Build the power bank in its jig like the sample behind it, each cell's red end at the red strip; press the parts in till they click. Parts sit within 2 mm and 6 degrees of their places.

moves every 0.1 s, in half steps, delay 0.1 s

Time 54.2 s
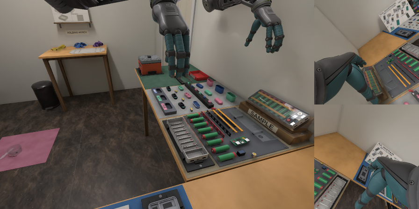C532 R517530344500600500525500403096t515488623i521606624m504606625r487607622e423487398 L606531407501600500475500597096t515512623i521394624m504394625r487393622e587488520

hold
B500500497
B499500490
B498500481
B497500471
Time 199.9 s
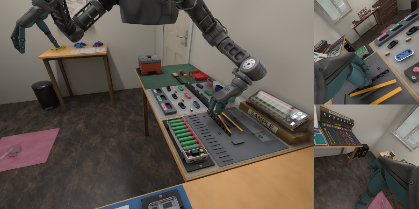C532 R390530399500600499432500427096t515488623i521606624m504606625r487607622e378526492 L571598384500600500596500528009t515466624i523441625m506441625r490460566e581529472

hold
hold
hold
L500510500
L500520502
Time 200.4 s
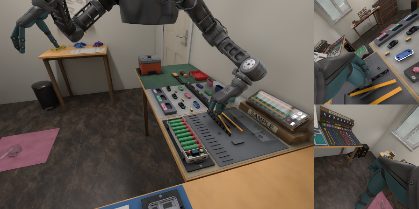C532 R390530399500600499432500427096t515488623i521606624m504606625r487607622e378526492 L571598384500600500596500528009t515466624i523441625m506441625r490460566e581529472

L498524501
L500520500
L500514500
L500510500t500494500i500504500m500504500
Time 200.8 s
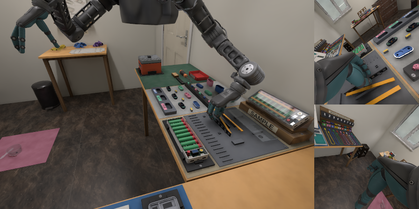C532 R390530399500600499432500427096t515488623i521606624m504606625r487607622e378526492 L571603384500600500596500528010t515466624i523441625m506441625r490460566e580530471

L500508500
Lt500494500i500504500m500505500
Lt500495500i500504500m500505500
L502500500t500499500i500505500m500500501
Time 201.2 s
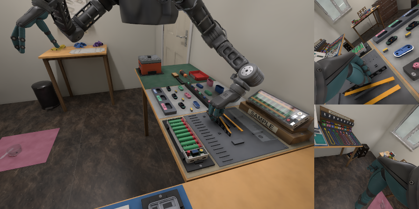C532 R390530399500600499432500427096t515488623i521606624m504606625r487607622e378526492 L571604384500600500596500528000t515460625i524445625m506445626r490460566e580530471

Lt501489496i499504499m500504498
Lt504467483i497513493m499514491r500500498
L500500500t507452467i494523487m498523484r500500497
L500490500t509449461i493526484m496526482r500500497
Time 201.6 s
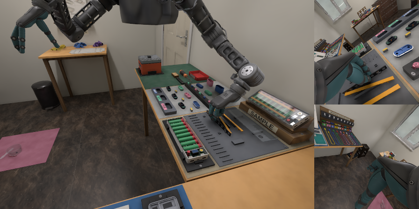C532 R390530399500600499432500427096t515488623i521606624m504606625r487607622e378526492 L571604384500600500596500528000t516458624i524446625m509446625r490460564e580530471

L496476499i493527484r500500497
L487462495r500500497
L470454486r500500497
L443464473
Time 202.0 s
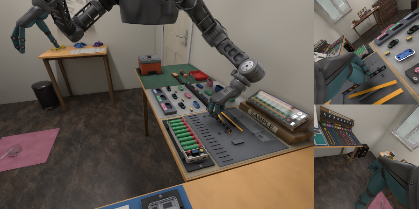C532 R390530399500600499432500427096t515488623i521606624m504606625r487607622e378526492 L568596383500600500596500528000t515457624i523446625m506446625r490460560e581529472

L419482463r500499497
L404494457500500502500
L404498455499500504500
L406498455r500499498
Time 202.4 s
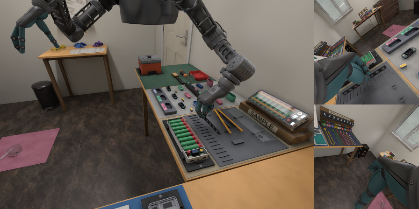C532 R390530399500600499432500427096t515488623i521606624m504606625r487607622e378526492 L549594374499600500596501528000t515457624i523446625m506446625r490459557e580534465

L406498455499500504500e478536455
L408500458
L413500461
L430502468498500501500
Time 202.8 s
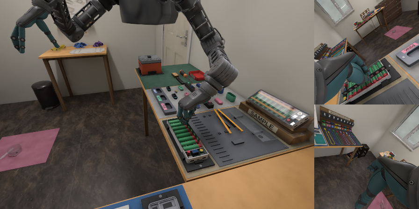C532 R390530399500600499432500427096t515488623i521606624m504606625r487607622e378526492 L529594365498600500596502528000t515457624i523446625m506446625r490458556e576541455

L446504476
L468506488500500502500
L487506495
L497506497
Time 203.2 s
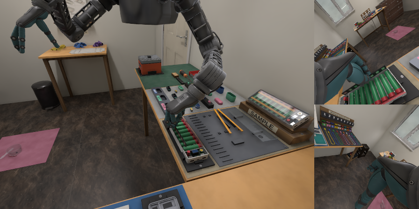C532 R390530399500600499432500427096t515488623i521606624m504606625r487607622e378526492 L522595361497600499596503528000t515457624i523446625m506446625r490458556e573543450

hold
L500500500
hold
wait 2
L504506501499502510500
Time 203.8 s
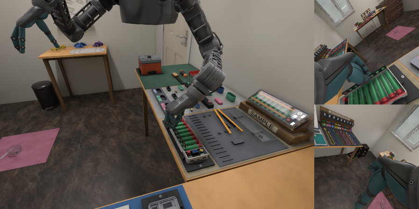C532 R390530399500600499432500427096t515488623i521606624m504606625r487607622e378526492 L521595361497600499596503528000t515457624i523446625m506446625r490458556e573544450

L508512502499502520500
L506512501t509451463m498527482r500499500
L500508500
L496504499
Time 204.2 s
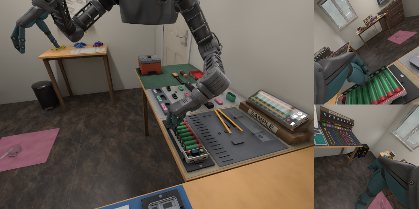C532 R390530399500600499432500427096t515488623i521606624m504606625r487607622e378526492 L522597361488599498596512527000t515457624i523446625m506447625r490457556e572544452

L496502501
L498506501
L498508501500500502500t507460475i495522489m498521487
L500506500t502485494i499508497m499508496
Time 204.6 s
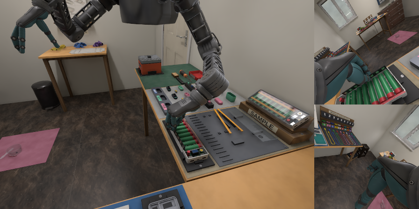C532 R390530399500600499432500427096t515488623i521606624m504606625r487607622e378526492 L521599361488599498596512527000t515457624i523446625m506447625r490457556e572544452

Lt500501500i500499500m500499500
L500500500t500503500i500497500m500497500
L500494500t500504500i500495500m500495500
Lt500507500i500493500m500494500r500502504
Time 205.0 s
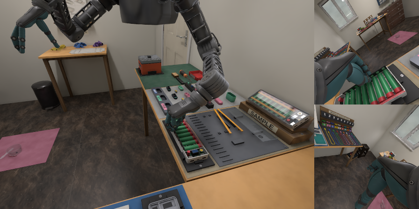C532 R390530399500600499432500427096t515488623i521606624m504606625r487607622e378526492 L521599361487599498595513527002t515461624i524444625m506444625r490457556e572544452

Lt500506500i500496500m500497500r500501505
Lt500503500i499500500r500501505
Li500502500m500501500r500501505
L500498500t500503500i500498500m500498500r500501505
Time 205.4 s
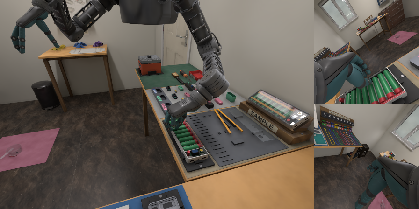C532 R390530399500600499432500427096t515488623i521606624m504606625r487607622e378526492 L521598361487599498595513527011t515466624i523440625m506440625r490458561e572544452

L504488501500502498500r500501504
L513478505t500502500i500498500
L539482516500500498500
L565492529501500496500
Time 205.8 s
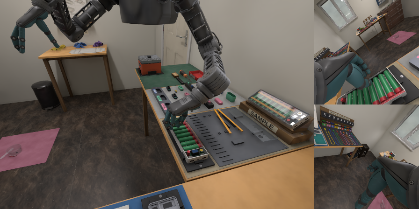C532 R390530399500600499432500427096t515488623i521606624m504606625r487607622e378526492 L524595362488599498596512526016t515469624i524438625m506438625r490460566e574542454

L585498538
L592500542499500496500e517472548
L596502543e513474547
L594502543501500496500
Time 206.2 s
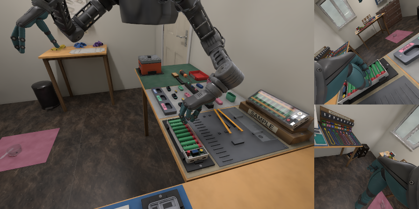C532 R390530399500600499432500427096t515488623i521606624m504606625r487607622e378526492 L542595370491600498596509526016t515469624i524438625m506438625r490460566e578536463

L596502543501502494500
L597502541
L593502540501500496500
L587502539501500494500
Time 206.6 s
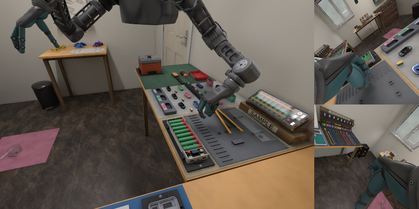C532 R390530399500600499432500427096t515488623i521606624m504606625r487607622e378526492 L563595380493600498596507525016t515469624i524438625m506438625r490460566e581530470

L570506532
L552512524
L530514514500500498500
L511512505
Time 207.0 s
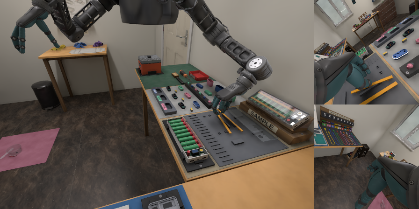C532 R390530399500600499432500427096t515488623i521606624m504606625r487607622e378526492 L576597386495600499597505525016t515469624i524438625m506438625r490460566e582527473

L502506500
hold
hold
hold
hold
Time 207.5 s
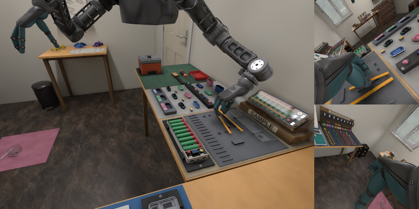C532 R390530399500600499432500427096t515488623i521606624m504606625r487607622e378526492 L577598386496600499597504525016t515469624i524438625m506438625r490460566e582528472

L502512500
L502522500
L500524500
L500520500
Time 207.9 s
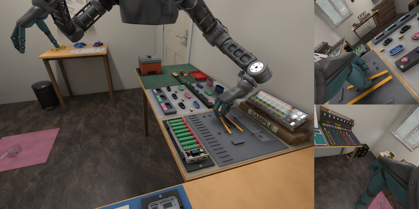C532 R390530399500600499432500427096t515488623i521606624m504606625r487607622e378526492 L577601386496600499597504525016t515469624i524438625m506438625r490460566e582529472

L500514500498502500500
L500508500t500495500i500505500m500505500
L502506500500500500500
L504504501t500495500i500505500m500505500
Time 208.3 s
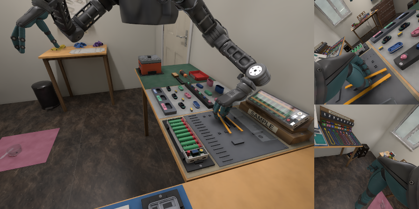C532 R390530399500600499432500427096t515488623i521606624m504606625r487607622e378526492 L577604386496600498597504525009t515465624i524442625m506441626r490460566e581530471

Lt500498499i500501499m500501499
Lt501497499i500501499m500501499r500500498
Lt500496499i500502500m500502499r500500497
Lr500500497
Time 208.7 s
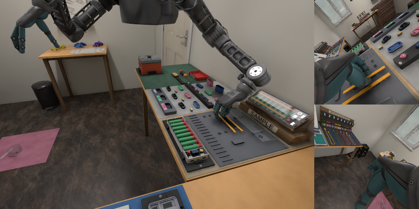C532 R390530399500600499432500427096t515488623i521606624m504606625r487607622e378526492 L578604386496600498597504525006t515463624i524443625m506443625r490460564e581530471

L500498500r500500497
L500490500i499502499r500499498
L498476500i499502499m500503499
L485462494
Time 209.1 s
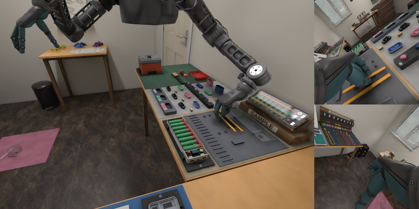C532 R390530399500600499432500427096t515488623i521606624m504606625r487607622e378526492 L578601386496600498597504525005t515464624i523444625m506443625r490459561e582529472

L465454485
L433466471
L409484460500498502500
L396496453
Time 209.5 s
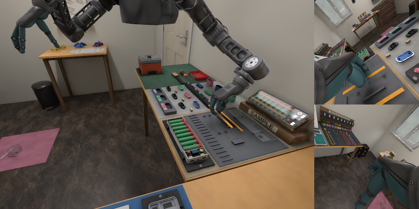C532 R390530399500600499432500427096t515488623i521606624m504606625r487607622e378526492 L565595381496600498597504525005t515464624i523444625m506444625r490459561e581530471

L396500453500496502500
L398500453
L400500456500496502500
L402498456
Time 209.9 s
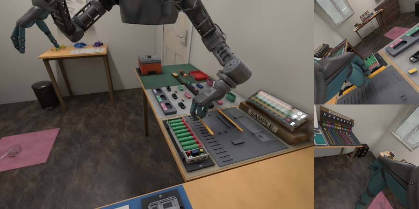C532 R390530399500600499432500427096t515488623i521606624m504606625r487607622e378526492 L543595371495600498596505528005t515464624i523444625m506444625r490459561e578536463

L408498458498498501500
L425502464498498500500
L444506475
L468510488500498500500
